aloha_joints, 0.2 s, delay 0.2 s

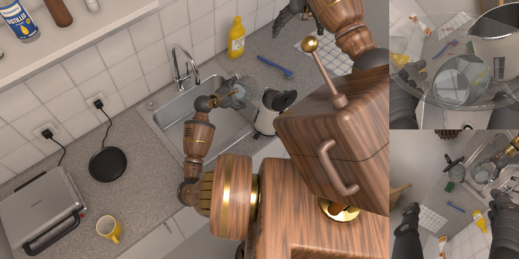R joints 112 -23 1 9 -111 -65, 666 44 1460, 0 0 -100, 0 100 0, 126, tips 0 -75 145, 23 74 147, 0 74 147, -23 74 147. L joints 12 21 100 58 -60 14, 661 226 1113, 69 -56 -47, -72 -43 -54, 105, tips 0 66 145, 23 -58 147, 0 -57 147, -23 -55 147. Torso joints 936. Camera -159 215 2133, 51 15 -85, 15 -99 -8
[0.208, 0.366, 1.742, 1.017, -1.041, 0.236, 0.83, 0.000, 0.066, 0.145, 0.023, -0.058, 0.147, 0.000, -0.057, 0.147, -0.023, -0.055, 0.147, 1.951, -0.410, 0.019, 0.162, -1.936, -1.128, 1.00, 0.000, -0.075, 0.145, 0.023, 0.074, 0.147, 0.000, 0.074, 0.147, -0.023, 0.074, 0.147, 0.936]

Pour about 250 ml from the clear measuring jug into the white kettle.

[0.346, 0.159, 1.695, 0.763, -1.066, 0.127, 0.72, 0.000, 0.028, 0.146, 0.023, -0.039, 0.148, 0.000, -0.035, 0.148, -0.023, -0.032, 0.146, 1.951, -0.410, 0.020, 0.162, -1.937, -1.128, 1.00, 0.000, -0.075, 0.145, 0.023, 0.074, 0.147, 0.000, 0.074, 0.147, -0.023, 0.074, 0.147, 0.937]
